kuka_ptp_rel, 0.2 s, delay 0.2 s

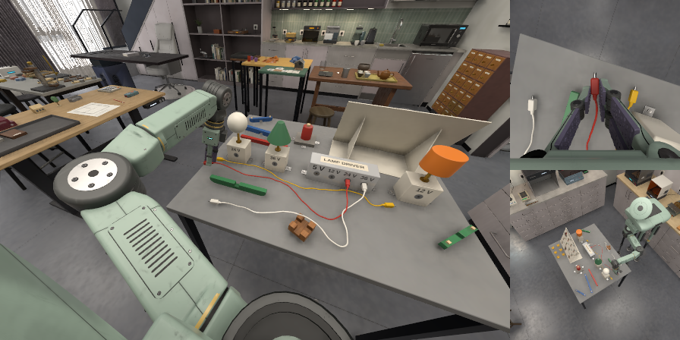R joints -83 106 87 85 86 103 -113, 628 406 69, -14 21 -97, 92 38 -5, 13. Torso joints 566. Base. Camera 232 35 482, 67 31 -67, 41 -91 0

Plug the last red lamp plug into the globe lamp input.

PTP_REL {A1 -3.00, A2 0.96, A3 -1.85, A4 3.83, A5 -0.37, A6 0.19, A7 7.70}
GRIP(0.1)
